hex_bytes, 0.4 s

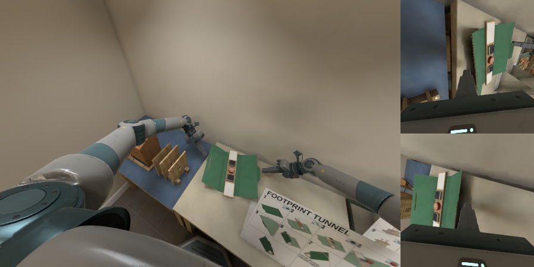R 403 764 417, -50 78 37, 77 59 -22, 0. L 31 747 532, 50 76 -41, 76 -62 -21, 0. Base. Camera 812, 0 72 70, 100 0 0

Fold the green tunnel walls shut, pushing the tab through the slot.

84070195680E8137F6FFF8108B59C4800800800FF1800800800
